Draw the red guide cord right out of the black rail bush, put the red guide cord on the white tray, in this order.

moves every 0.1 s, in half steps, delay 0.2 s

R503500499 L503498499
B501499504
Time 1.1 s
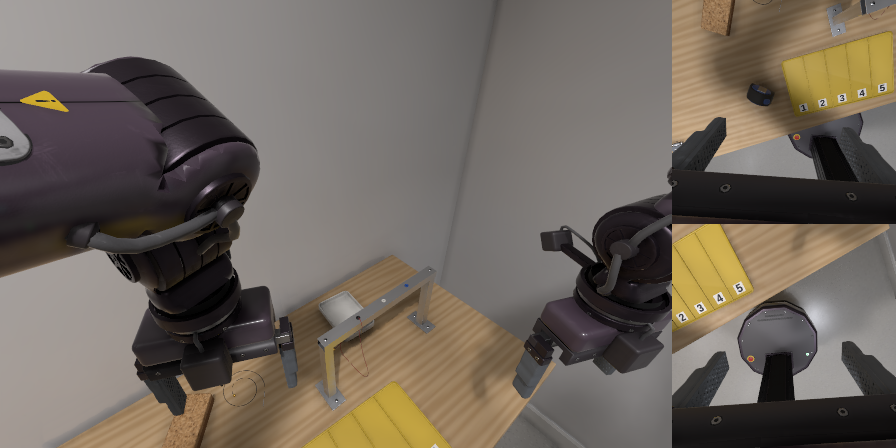C533 R567595303500600500597500522110e635492296 L468584295500600500597500522110e451496224

B504496514
B509493527
B513490540
B517487551
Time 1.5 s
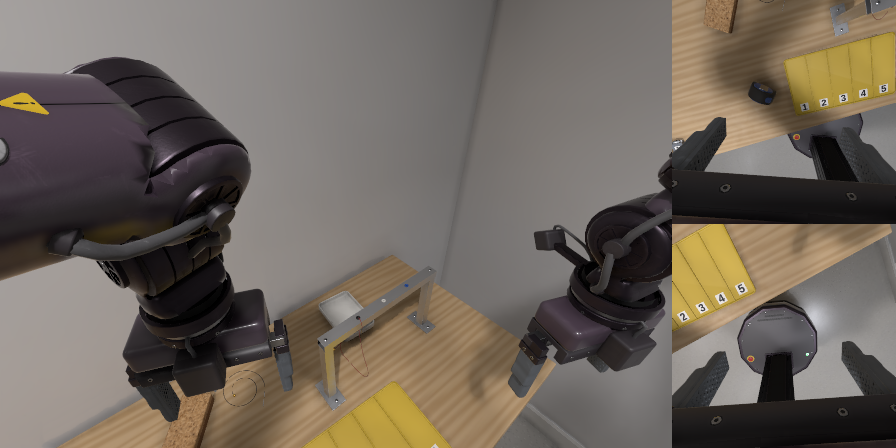C533 R564595305500600500596500527110e632492301 L466584292500600500596500527110e452495221

B520484559
B522482566
R503498497 B523482571
B524482573
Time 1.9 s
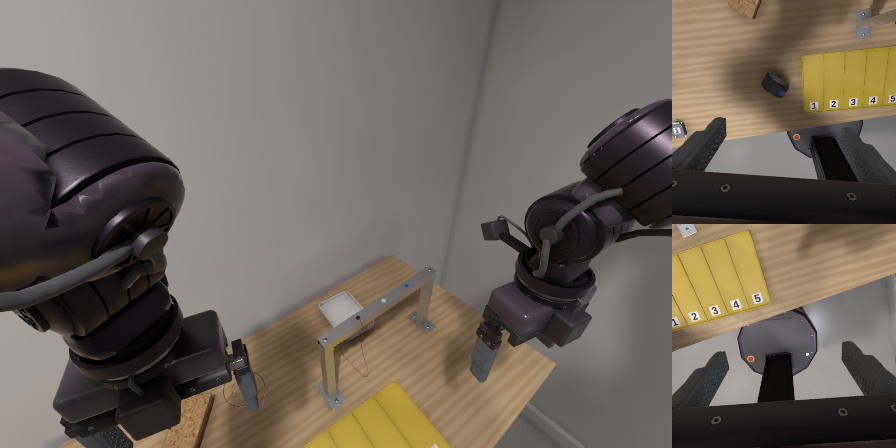C533 R549595314500600500589500546110e619492321 L456584281500600500589500546110e456495210

B524482572
B522483568
B520485562
B518486554
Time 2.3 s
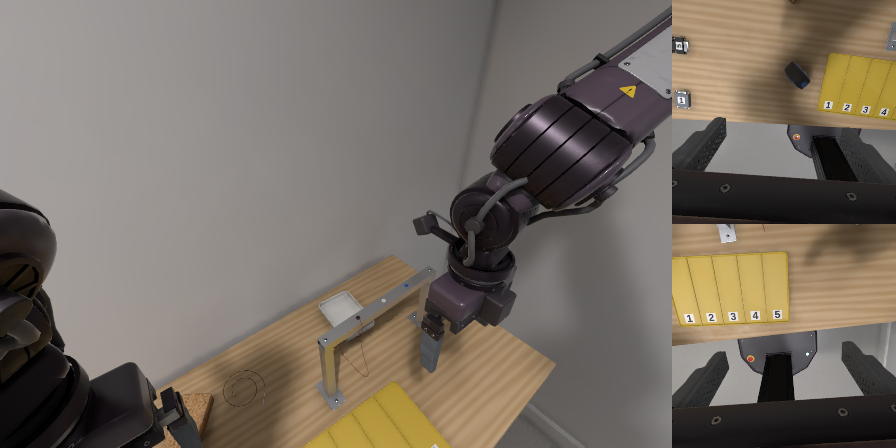C533 R532595319500600500577500564110e598492341 L448584267500600500577500564110e463496197

B514488544
L505498498 B510492532
B506495519
hold
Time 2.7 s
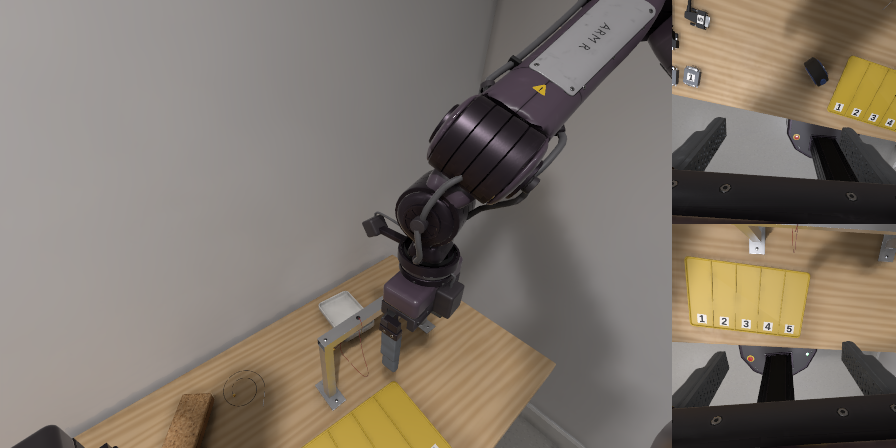C533 R522595320500600500568500573110e583492351 L445584258500600500568500573110e470496189

hold
hold
hold
hold
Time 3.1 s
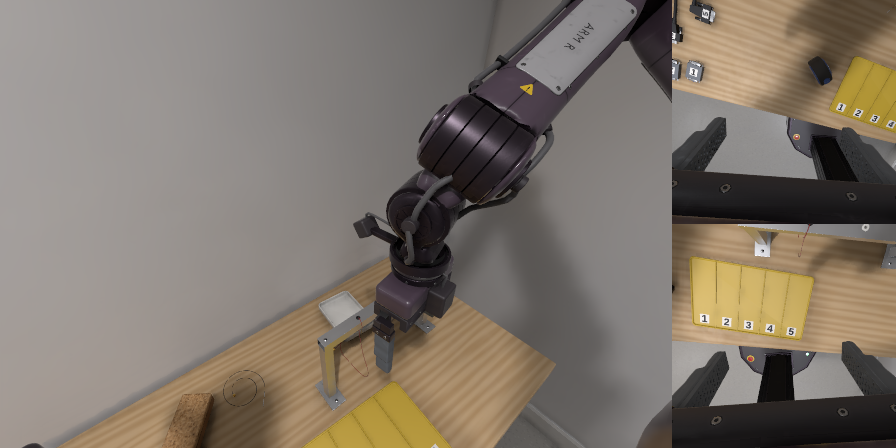C533 R522595319500600500568500573110e581492352 L445584257500600500568500573110e470496189

R500512506506502506494
R500528513514504513484
R499538515519504517500
R499542516523506521481
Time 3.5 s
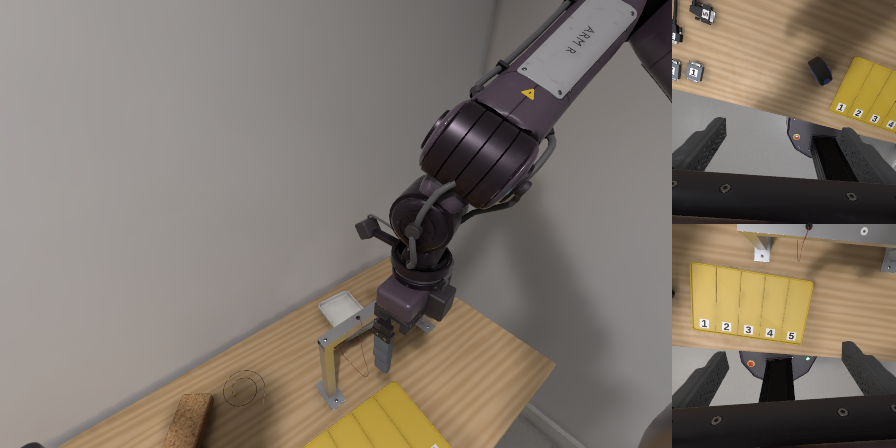C533 R521600322494600507569499572096e580492352 L445584257500600500568500573110e470496189

R495544520524506523500
R495544520526506524491
R497542520526506524500
R498542518524506523490
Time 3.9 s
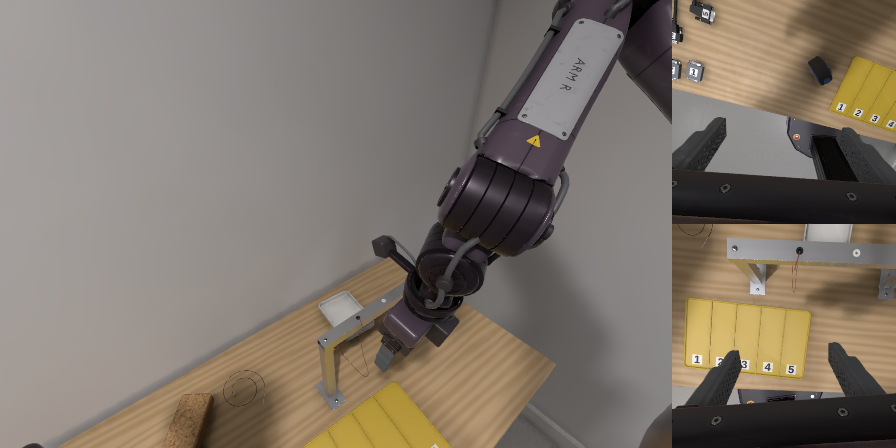C533 R519608325480595524573498569075e572495350 L445584257500600500568500573110e470496189

R498542518524506523500
R500542519526506524491
R500540519526506524500
R498542518524506521490
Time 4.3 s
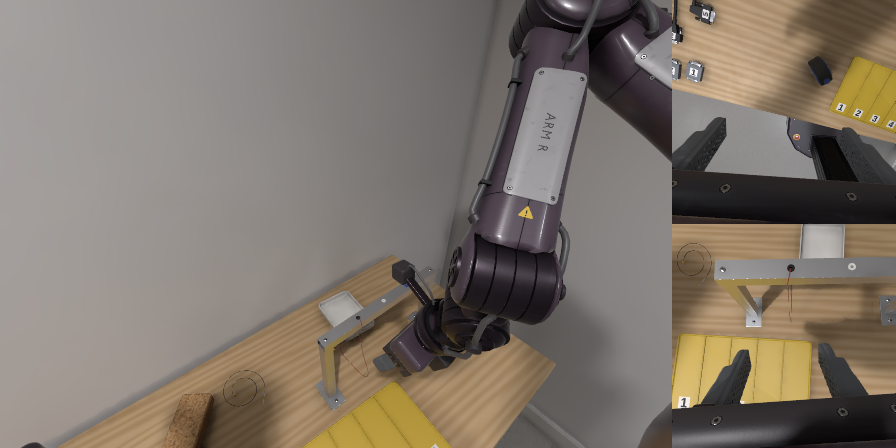C533 R519618330466584542576498565056e556502344 L445584257500600500568500573110e470496189

R495548521524506521500
R491554525523506521500
R487562525516504516500e457598479
R487566525509502510500e490592522
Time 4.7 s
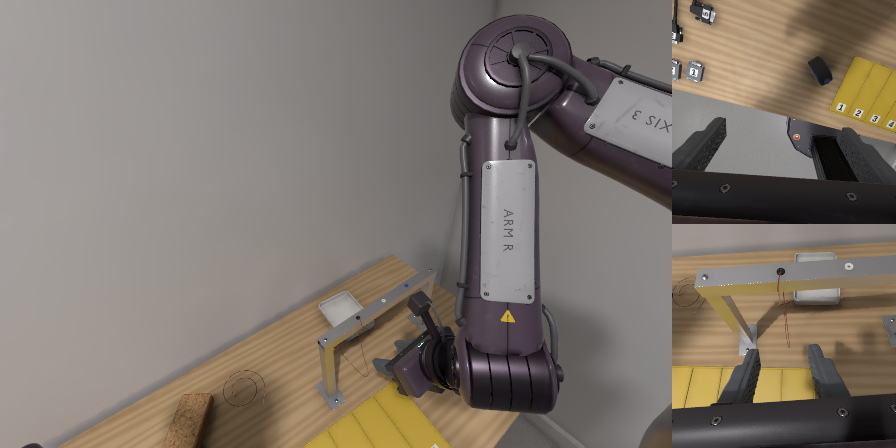C533 R516631335455567559579500561046e538518331 L445584257500600500568500573110e470496189

R491554525e508570537
R496534518502500501497e509536524
R499514508500500500497e503512510
hold
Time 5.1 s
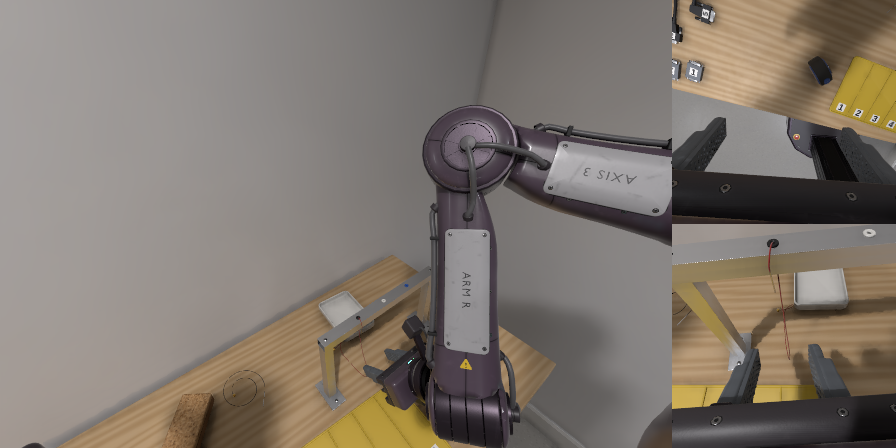C533 R514641339454564561580500560046e538534335 L445584258500600500568500573110e471495189

R503498497500500500497
hold
hold
R504500501
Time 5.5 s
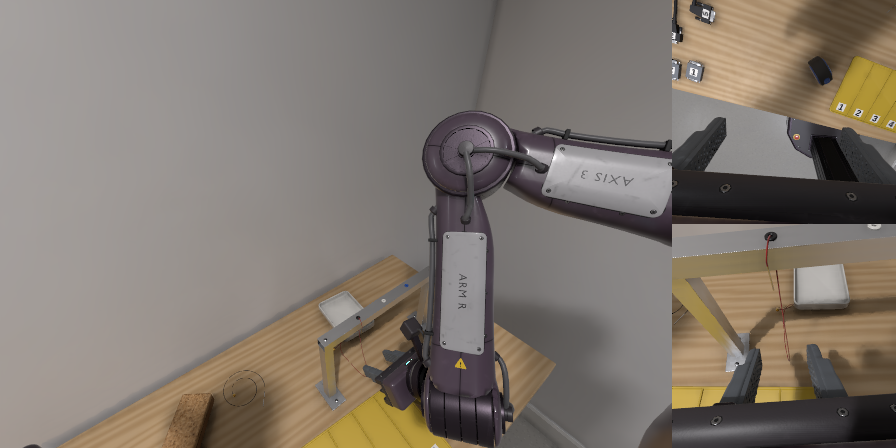C533 R513641339453564561580500561043e538534335 L445584257500600500568500573110e470496189

hold
hold
hold
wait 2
R505498498
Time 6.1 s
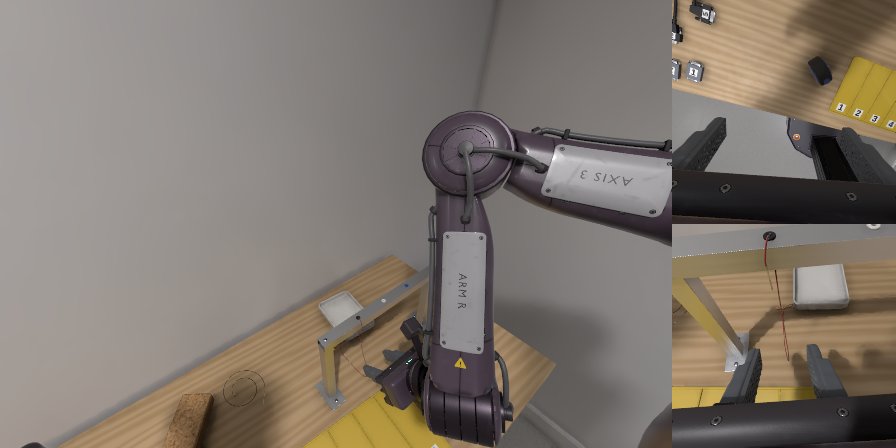C533 R513642339454564561580500561043e538534335 L445584257500600500568500573110e470496189

hold
hold
hold
R494504513500500500496e513504524
R485508526500500500486e529504544
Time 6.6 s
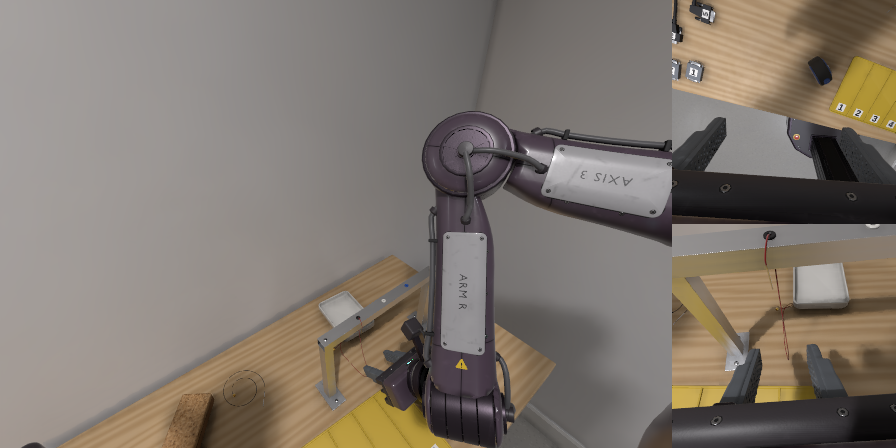C533 R514641339454564561580500561043e538534335 L445584257500600500568500573110e470496189

R476512538e537506553
R470512545500500500481e540502550
R474510540e527494531
R482508528e511492512
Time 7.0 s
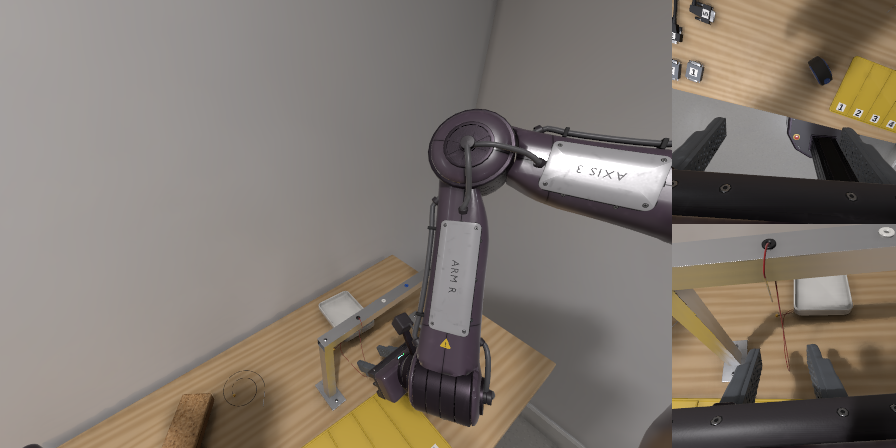C533 R508644347454564561580499560025e545536346 L445584257500600500568500573110e470496189

R492504512
R499498504
hold
R504498499499500502476
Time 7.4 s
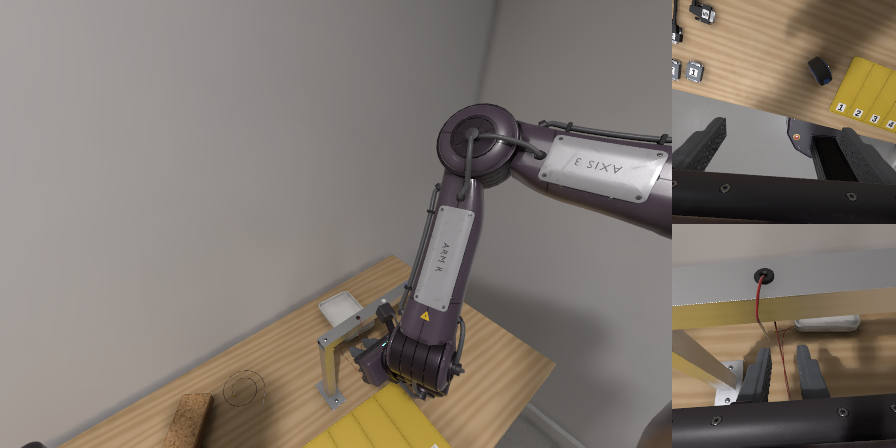C533 R505646351454564561580500560024e546535347 L445584257500600500568500573110e470496189

hold
hold
hold
hold
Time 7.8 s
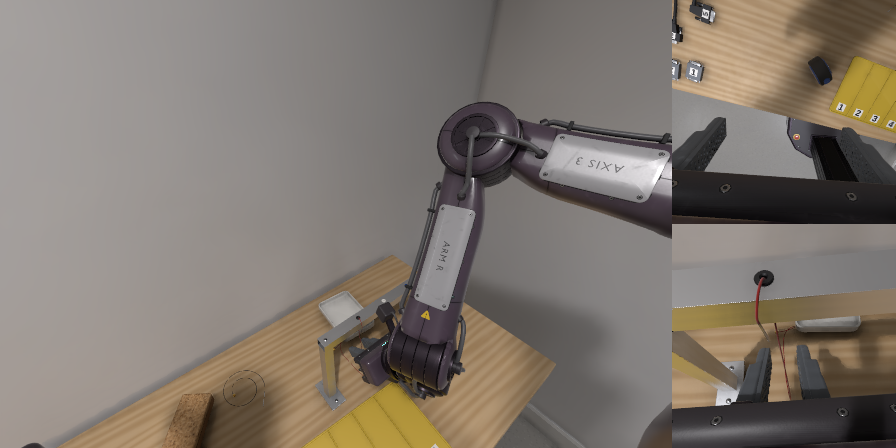C533 R505645351453564561580500561024e546534347 L445584257500600500568500573110e470496189

hold
hold
hold
hold
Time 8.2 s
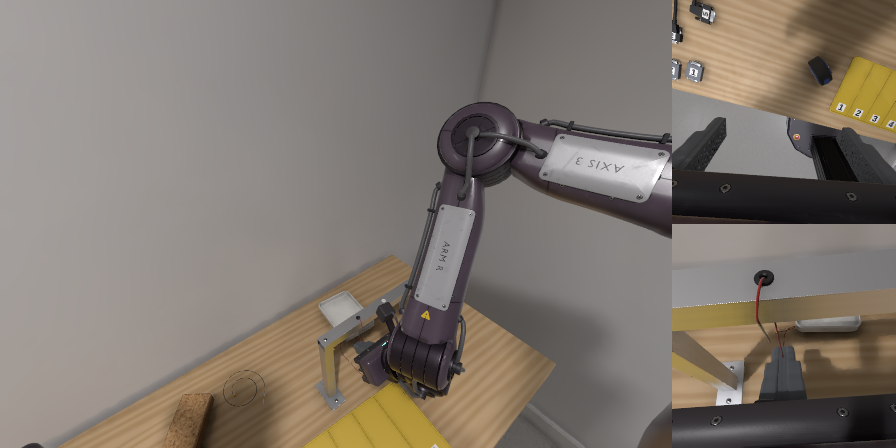C533 R505645351453564561580500561000e546534347 L445584257500600500568500573110e470496189

hold
R506514496
R507530492
R508538490
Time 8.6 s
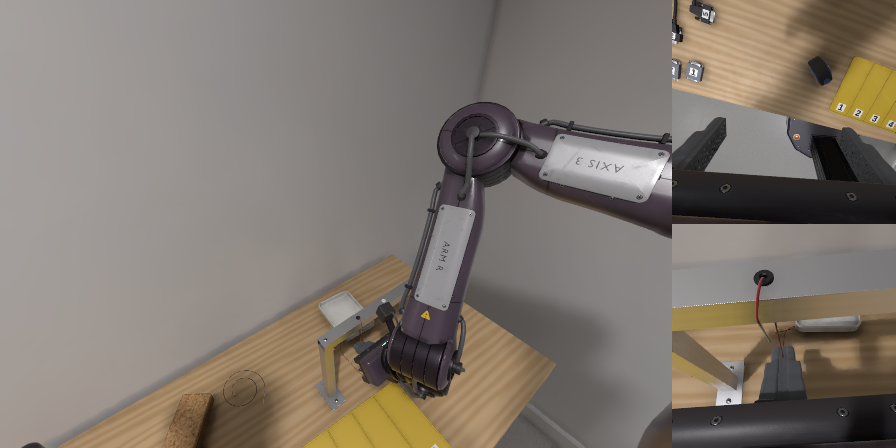C533 R505647351453564561580500561000e546536347 L445584257500600500568500573110e470496189

R508540490e496538494
R510538489e502540501
R510534491e502534501
R506520494e499518497
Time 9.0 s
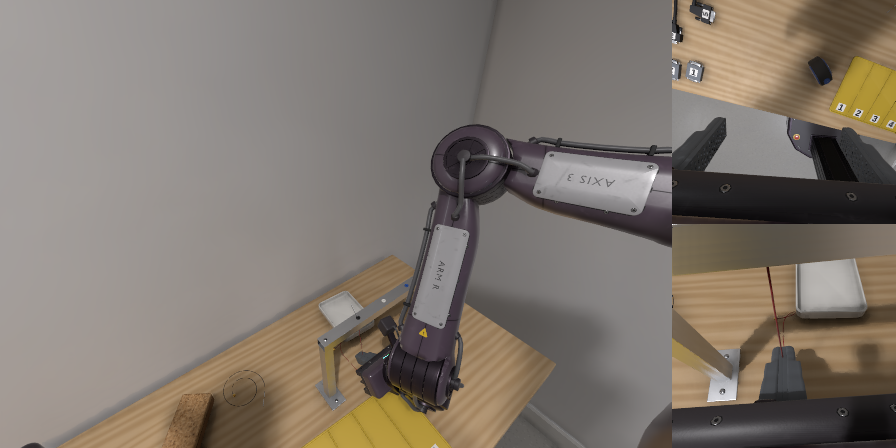C533 R506654349453564561580500561000e545544346 L445584257500600500568500573110e470495189

R506508496e499506497
hold
hold
hold
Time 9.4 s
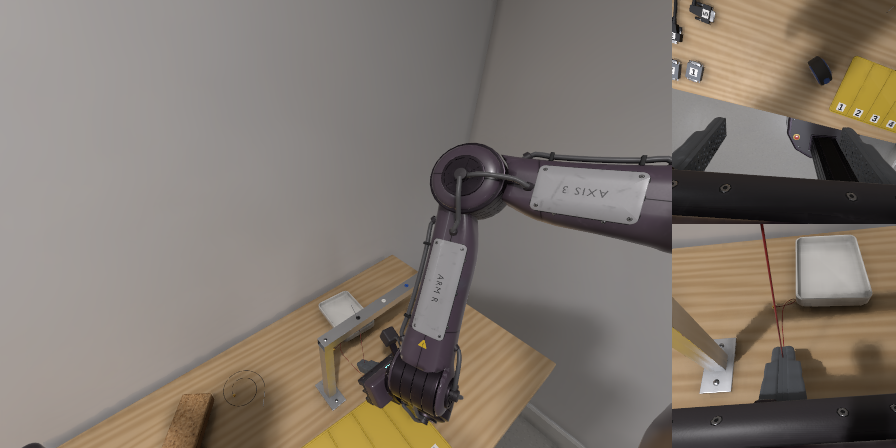C533 R507658348453564561580500560000e545547346 L445584257500600500568500573110e470496189

hold
hold
hold
hold
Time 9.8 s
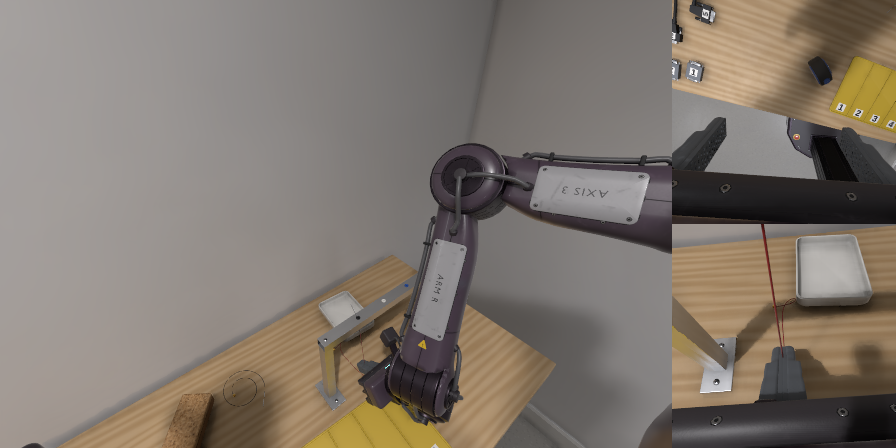C533 R507658348453564561580500561000e545547346 L445584257500600500568500573110e470496189

hold
hold
hold
hold
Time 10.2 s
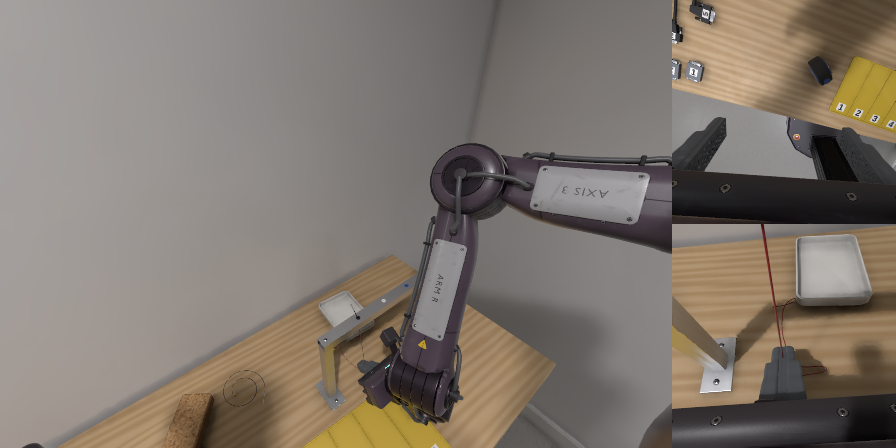C533 R507658348453564561580500561000e545547346 L445584257500600500568500573110e470496189

hold
hold
hold
hold
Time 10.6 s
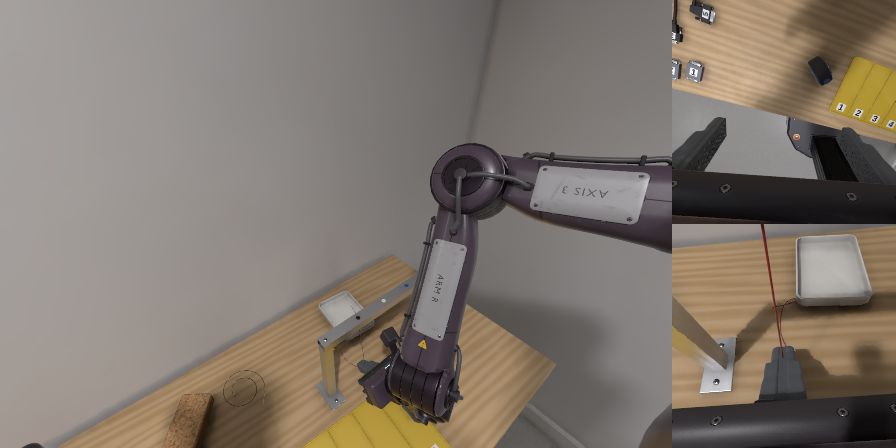C533 R507658348453564561580500560000e545547346 L445584257500600500568500573110e470496189

hold
hold
hold
hold
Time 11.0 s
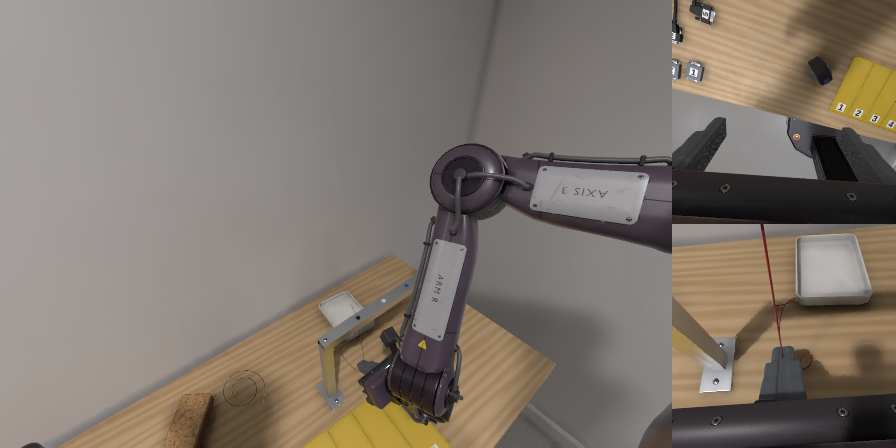C533 R507658348453564561580500560000e545547346 L445584257500600500568500573110e470496189

hold
hold
hold
hold
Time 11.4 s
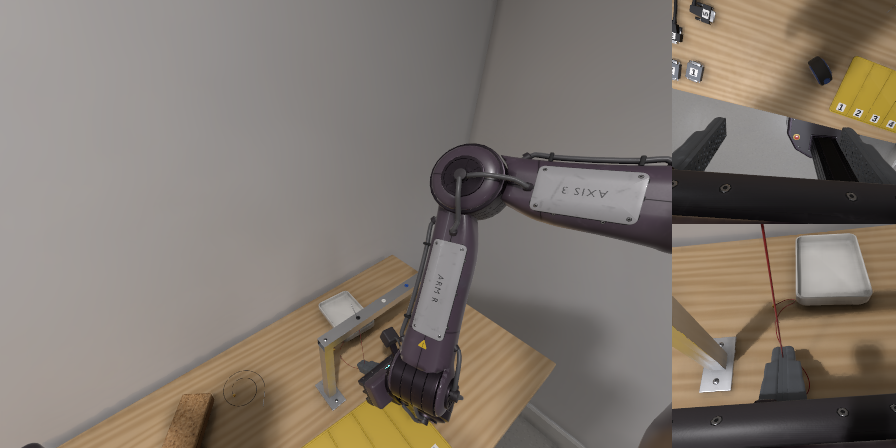C533 R507658348453564561580500561000e545547346 L445584257500600500568500573110e470496189

hold
hold
hold
hold
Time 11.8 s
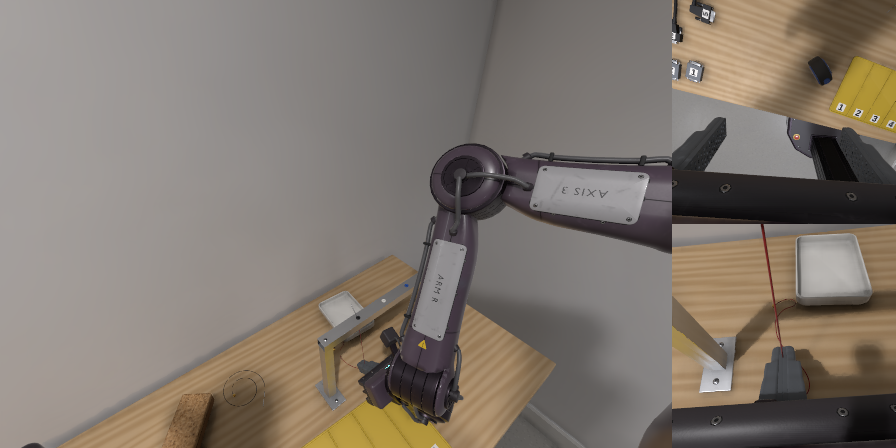C533 R507658348453564561580500561000e545547346 L445584257500600500568500573110e470496189

hold
hold
hold
hold
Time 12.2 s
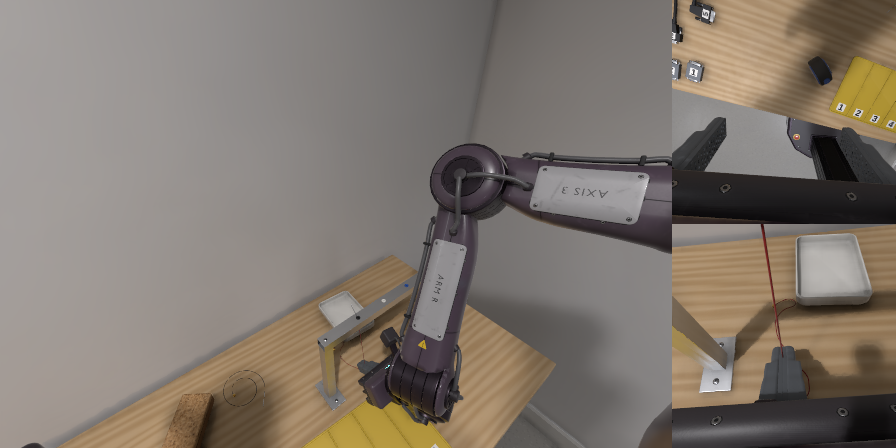C533 R507658348453564561580500561000e545547346 L445584257500600500568500573110e470496189

hold
hold
hold
hold
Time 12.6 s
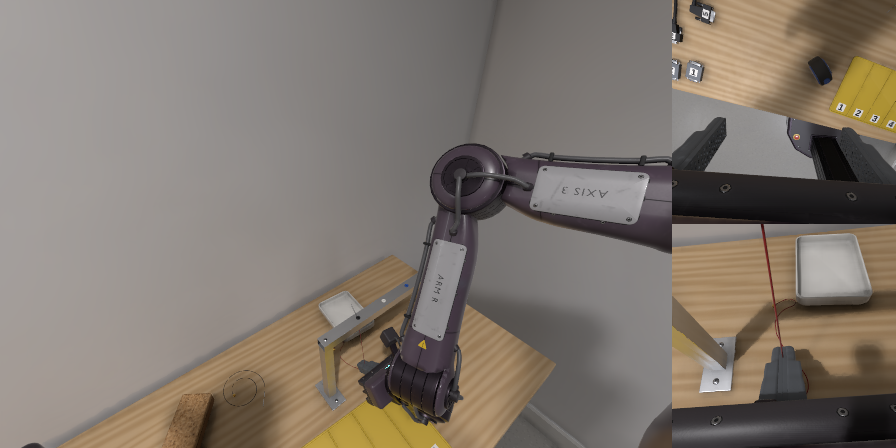C533 R507658348453564561580500561000e545547346 L445584257500600500568500573110e470496189

hold
hold
hold
hold
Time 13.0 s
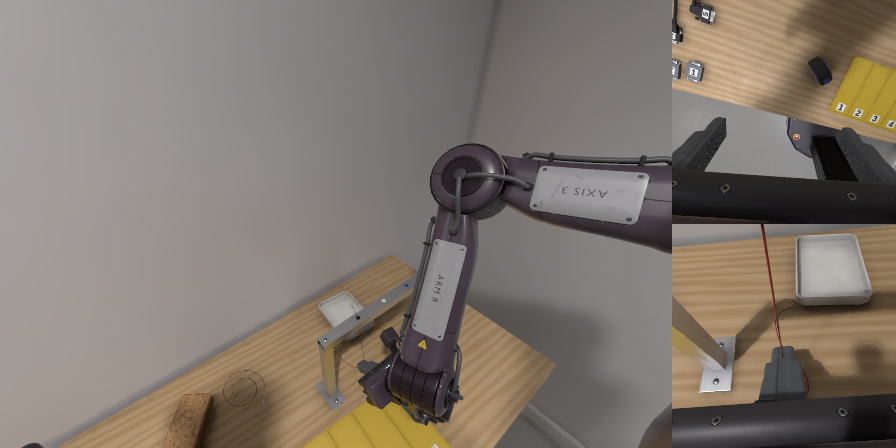C533 R507658348453564561580500561000e545547346 L445584257500600500568500573110e470496189

hold
hold
hold
hold
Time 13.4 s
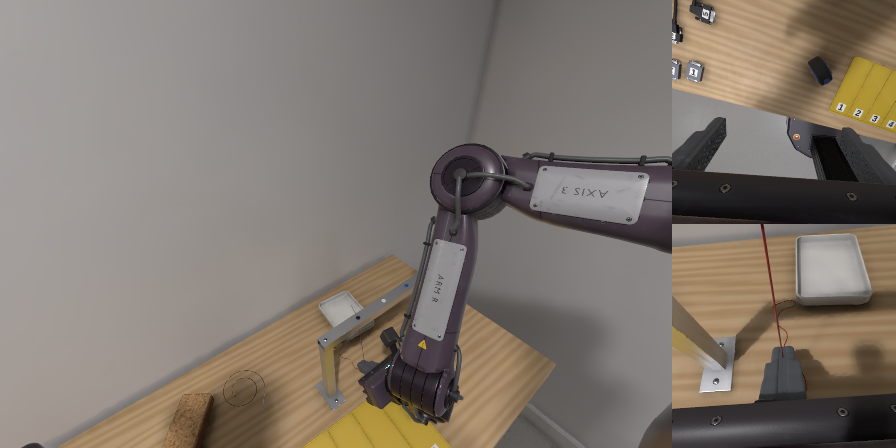C533 R507658348453564561580500561000e545547346 L445584257500600500568500573110e470496189

hold
hold
hold
hold
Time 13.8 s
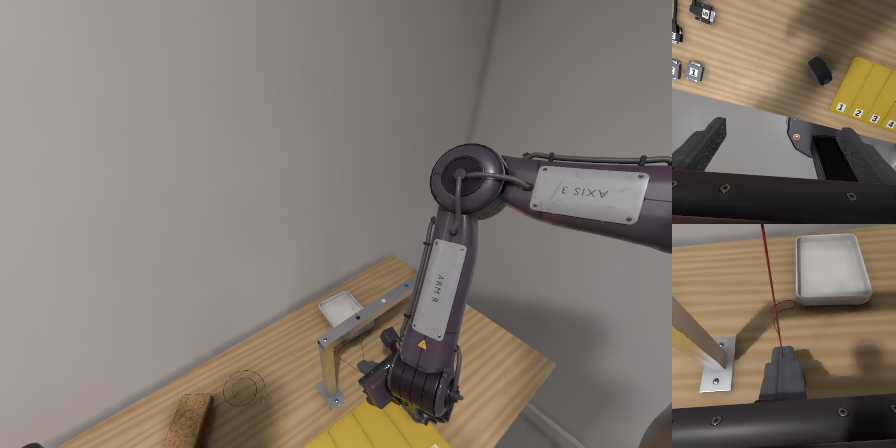C533 R507658348453564561580500561000e545547346 L445584257500600500568500573110e470496189

hold
hold
hold
hold
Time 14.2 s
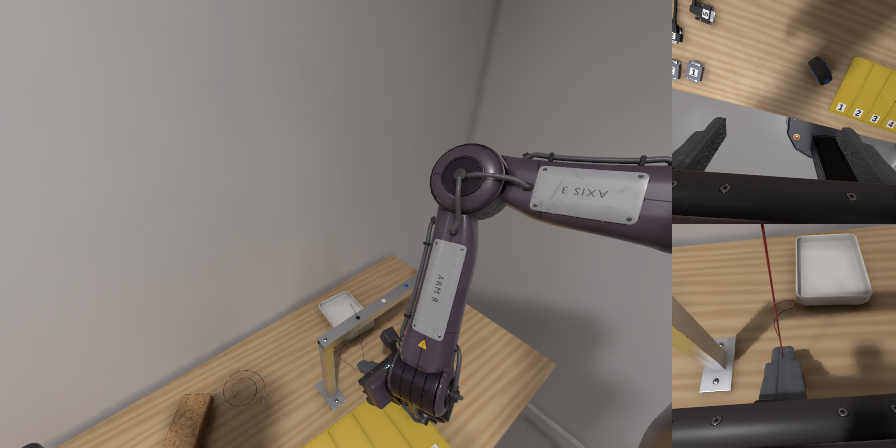C533 R507658348453564561580500561000e545547346 L445584257500600500568500573110e470496189

hold
hold
hold
hold
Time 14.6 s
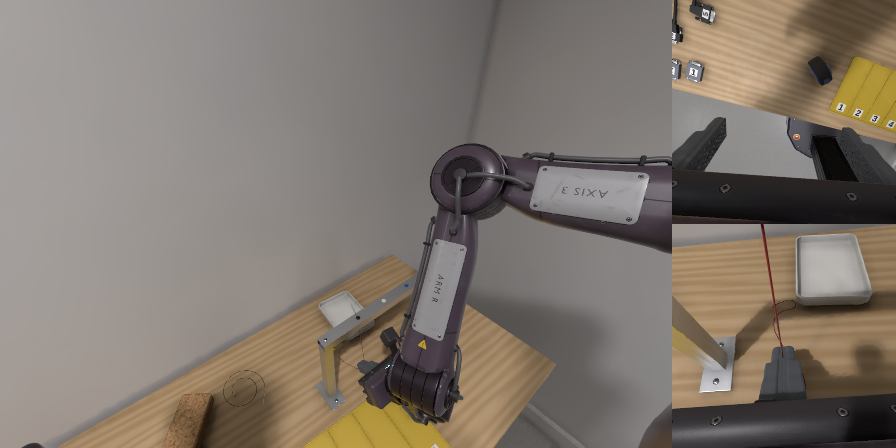C533 R507658348453564561580500561000e545547346 L445584257500600500568500573110e470496189

hold
hold
hold
hold
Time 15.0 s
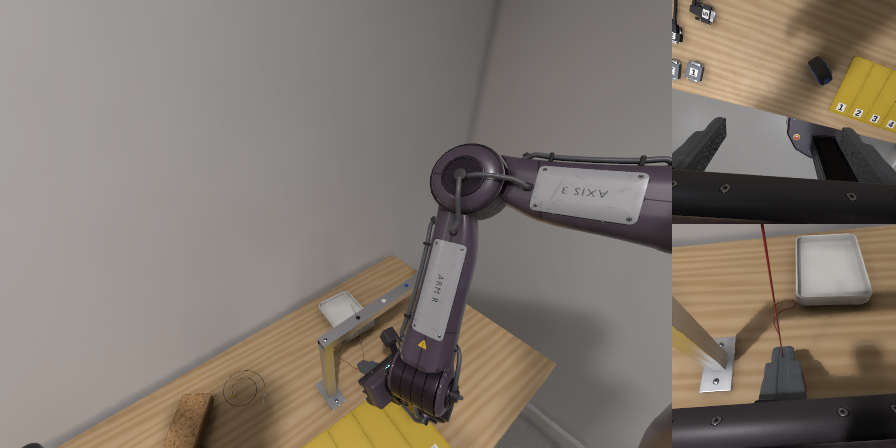C533 R507658348453564561580500561000e545547346 L445584257500600500568500573110e470496189

hold
hold
hold
hold
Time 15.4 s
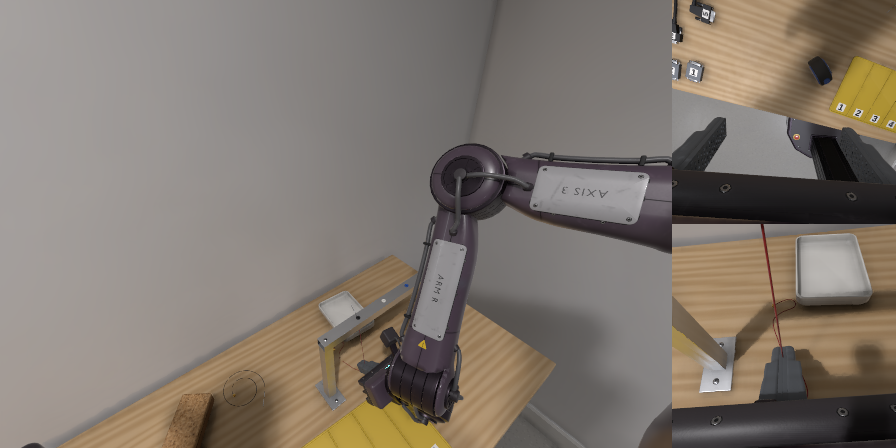C533 R507658348453564561580500561000e545547346 L445584257500600500568500573110e470496189

hold
hold
hold
hold
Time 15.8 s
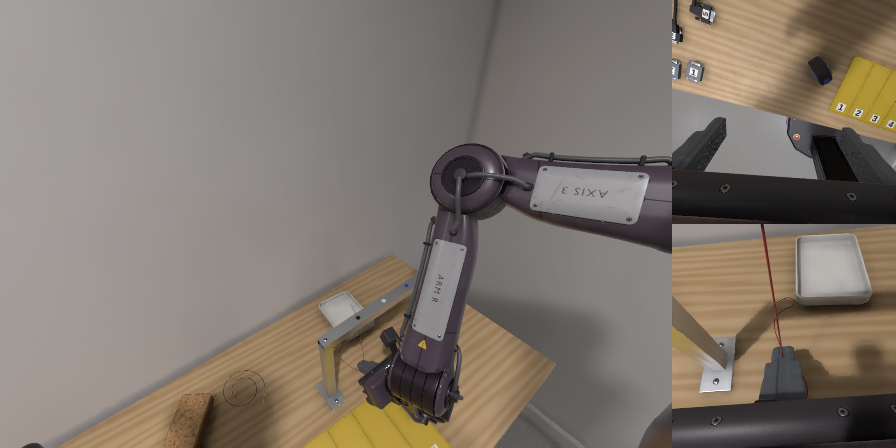C533 R507658348453564561580500561000e545547346 L445584257500600500568500573110e470496189

hold
hold
R501490504
R497478509
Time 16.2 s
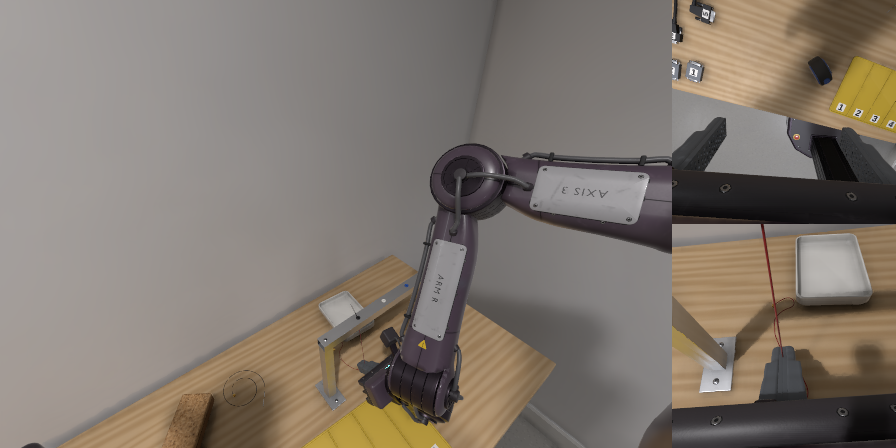C533 R507658348453564561580500561000e545547346 L445584257500600500568500573110e470496189

R494468513
R492462512
R491464514
R494472511
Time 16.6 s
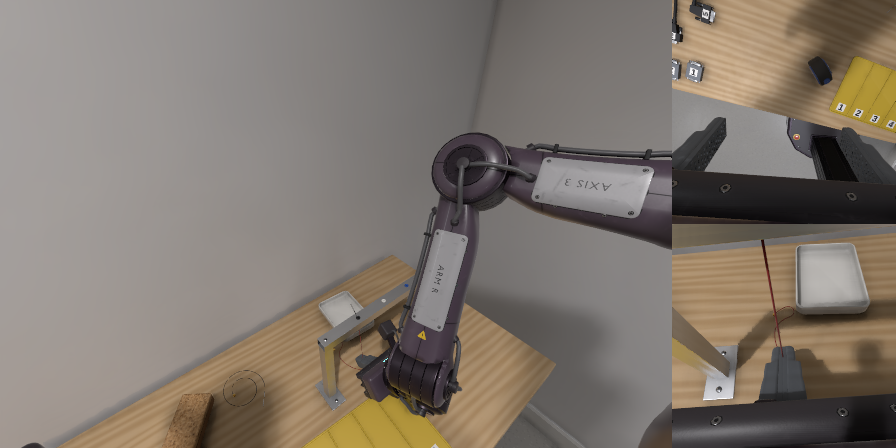C533 R505653350453564561580500561000e546540347 L445584257500600500568500573110e470496189

R498482506
hold
hold
hold
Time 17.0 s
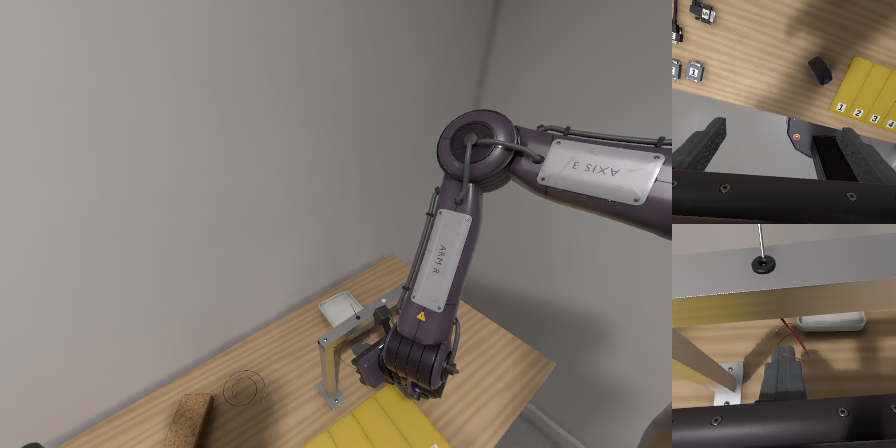C533 R504648352453564561580500560000e547537348 L445584257500600500568500573110e470496189

hold
hold
hold
hold
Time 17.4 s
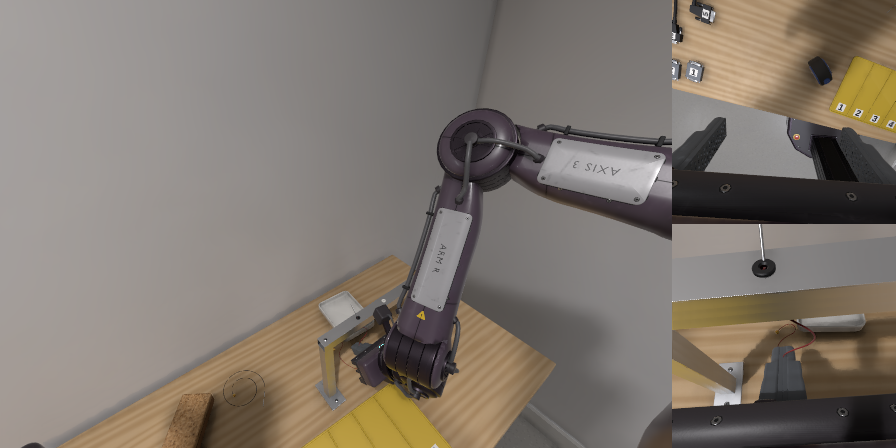C533 R504648352453564561580500560000e547537348 L445584257500600500568500573110e470496189

hold
hold
hold
hold
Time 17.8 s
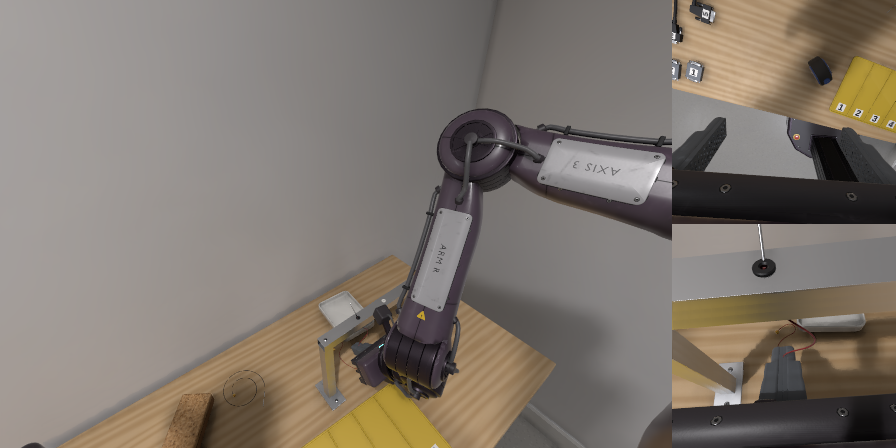C533 R504648352453564561580500561000e547537348 L445584257500600500568500573110e470496189

hold
hold
hold
hold
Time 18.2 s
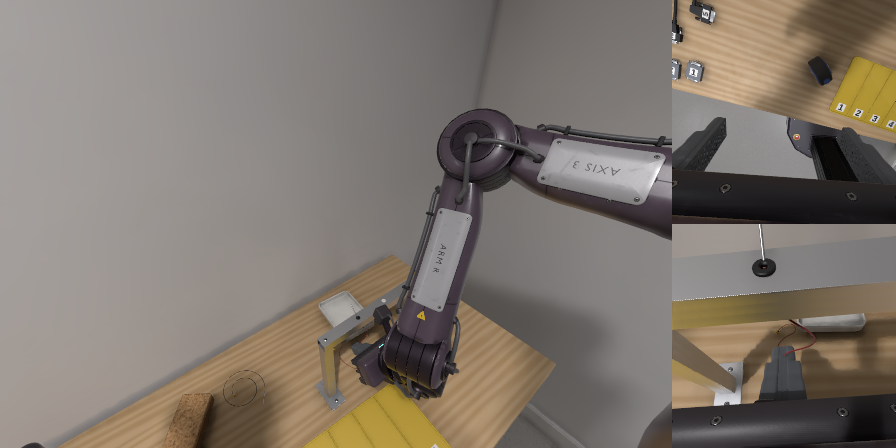C533 R504648352453564561580500561000e547537348 L445584257500600500568500573110e470496189

hold
hold
hold
hold
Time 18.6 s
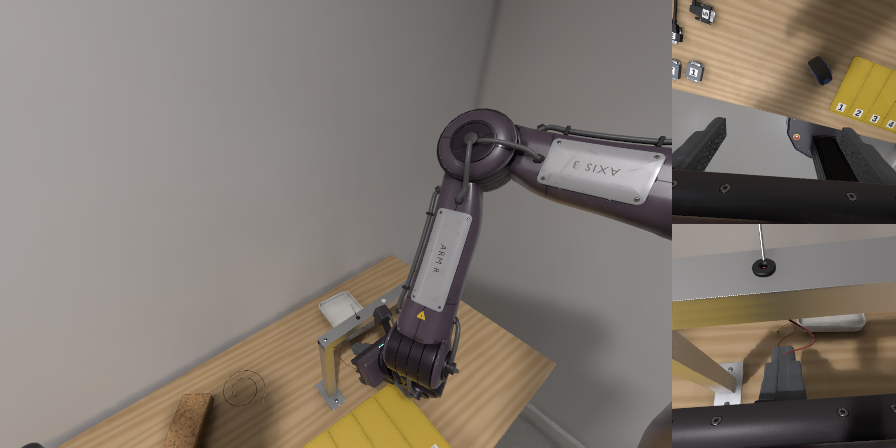C533 R504648352453564561580500561000e547537348 L445584257500600500568500573110e470496189

hold
hold
hold
hold
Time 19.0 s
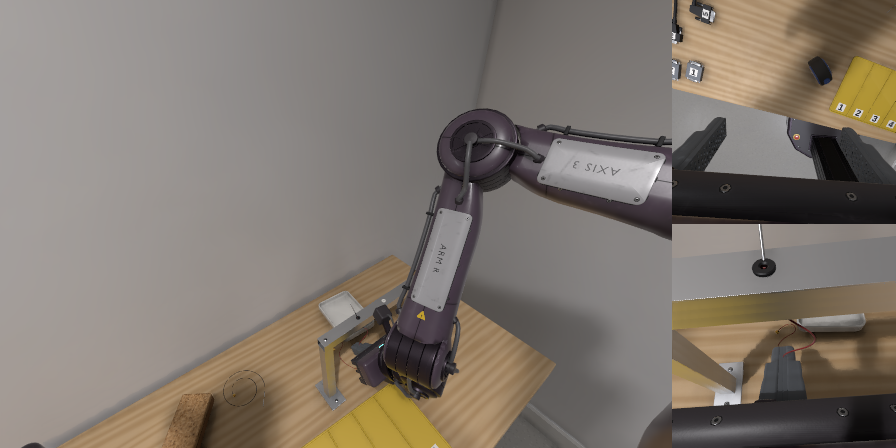C533 R504648352453564561580500561000e547537348 L445584257500600500568500573110e470496189

hold
hold
hold
hold
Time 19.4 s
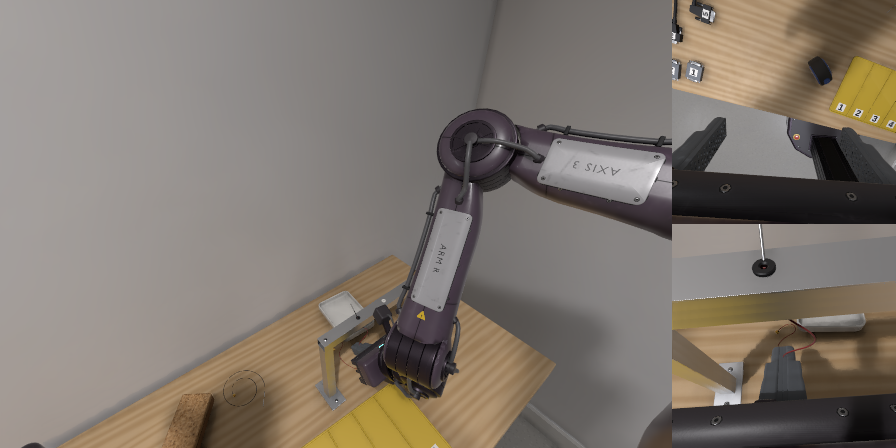C533 R504648352453564561580500561000e547537348 L445584257500600500568500573110e470496189

hold
hold
hold
hold
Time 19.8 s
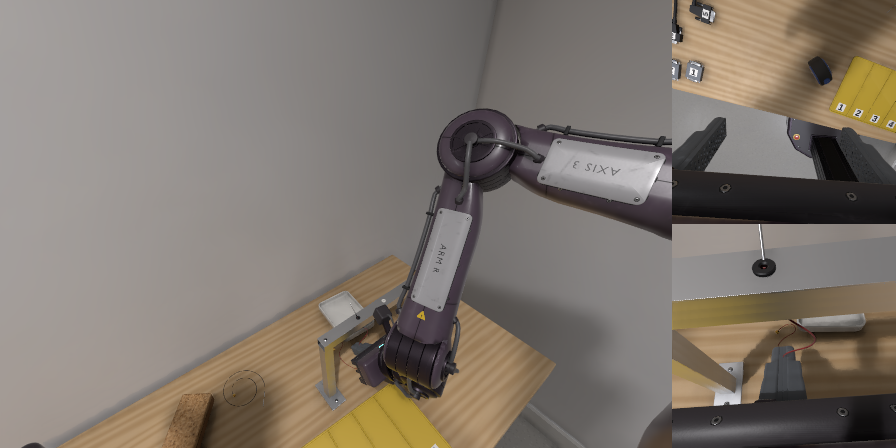C533 R504648352453564561580500561000e547537348 L445584257500600500568500573110e470496189

hold
hold
hold
hold
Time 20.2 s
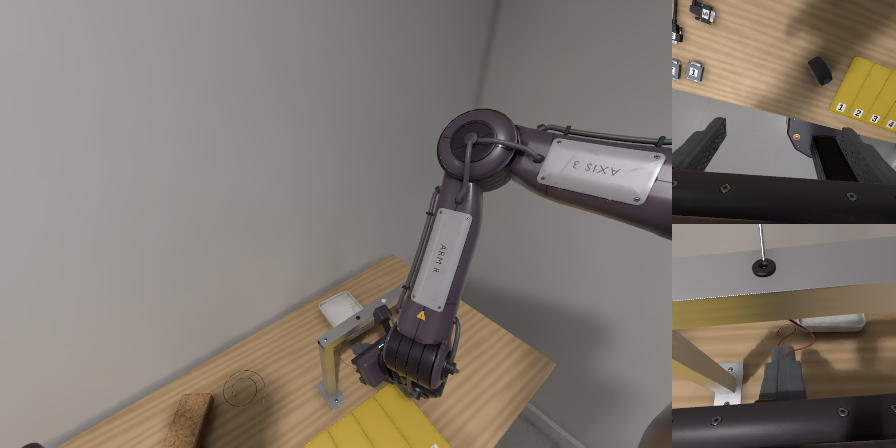C533 R504648352453564561580500561000e547537348 L445584257500600500568500573110e470496189

hold
hold
hold
hold
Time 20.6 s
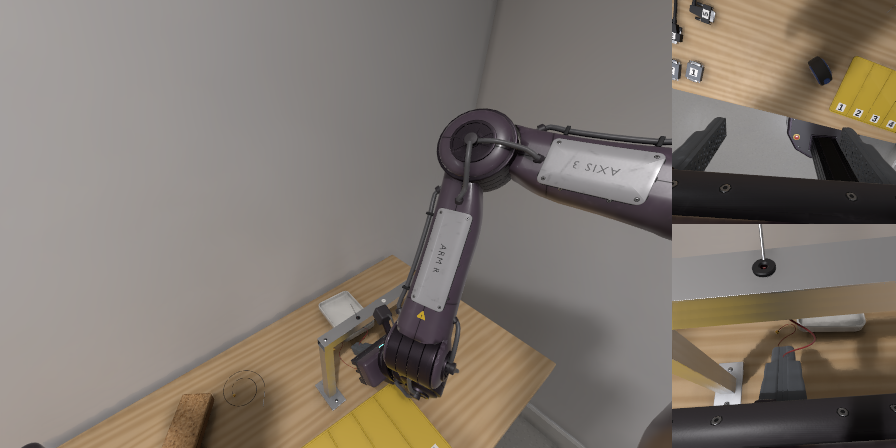C533 R504648352453564561580500561000e547537348 L445584257500600500568500573110e470496189

hold
hold
hold
hold
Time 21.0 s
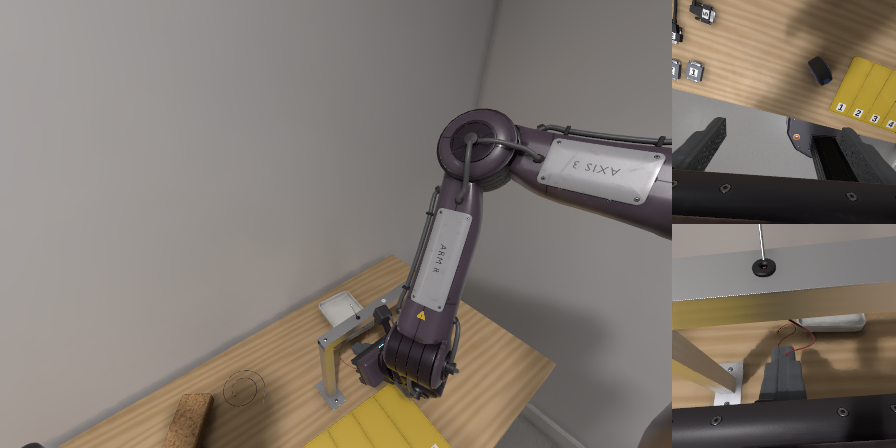C533 R504648352453564561580500561000e547537348 L445584257500600500568500573110e470496189

hold
hold
hold
hold
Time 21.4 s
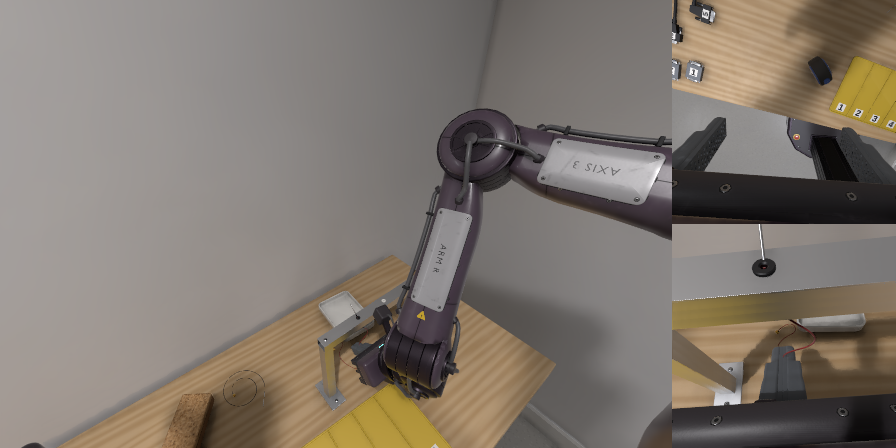C533 R504648352453564561580500561000e547537348 L445584257500600500568500573110e470496189

hold
hold
hold
hold
